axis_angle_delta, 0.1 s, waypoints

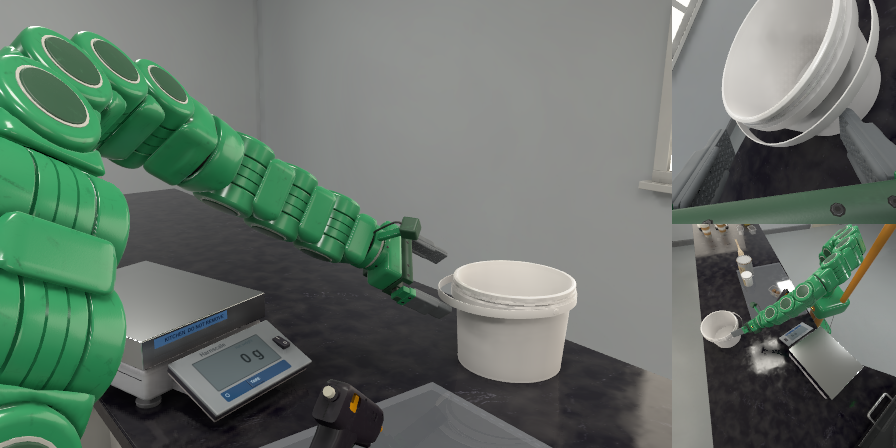R 758 267 133, 84 -21 -50, -51 -63 -58, 94. Camera 67 -431 464, 56 79 -24, 81 -58 0

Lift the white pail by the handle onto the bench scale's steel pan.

position: 0.9 -0.9 3.7; rotation: 0.84 -0.23 -0.49 9.3
